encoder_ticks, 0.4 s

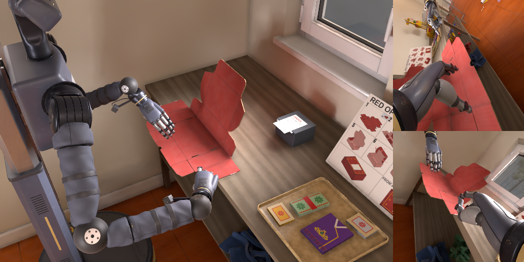R joints -18 45 11 98 111 -59 -80, 420 -323 806, 28 41 -87, 49 71 50, 0, tips 33 78 95, 29 110 121, 5 40 64, -9 38 59, -22 37 55. L joints 3 19 -29 124 33 -74 -53, 415 54 808, 42 4 -91, -10 100 0, 96, tips 15 12 123, 21 -106 124, 4 -107 125, -13 -107 122, -28 -104 102. Torso joints 686. Base. Camera 25 -1161 1808, 32 71 -63, 89 -45 -5
1849,2556,2176,3162,3314,1376,1134,0,33,78,95,29,110,121,5,40,64,-9,38,59,-22,37,55,2087,2267,1723,3453,2419,1211,1439,96,15,12,123,21,-106,124,4,-107,125,-13,-107,122,-28,-104,102,686,0,0,2048

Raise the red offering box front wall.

1806,2517,2193,3188,3314,1397,1111,0,32,78,95,29,110,121,5,40,64,-10,38,59,-22,37,55,2130,2255,1721,3409,2442,1204,1431,96,15,12,124,21,-106,124,4,-106,125,-13,-107,122,-28,-104,102,686,0,0,2048
